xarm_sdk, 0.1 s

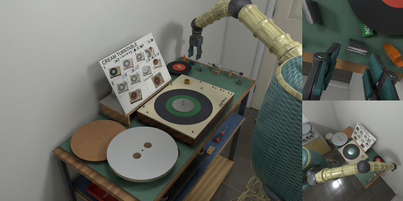R 858 -678 79, 0 1 -100, 100 -5 0, 50. Base. Camera 19 947 1042, 48 -64 -60, -80 -60 -1
arm.set_servo_cartesian([858.0, -677.9, 79.1, -180.0, -0.5, 86.9])
arm.set_gripper_position(378)
base.move(0.0, 0.0, 0.0)

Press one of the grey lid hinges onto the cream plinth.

arm.set_servo_cartesian([861.3, -677.6, 70.2, -179.9, -0.6, 87.4])
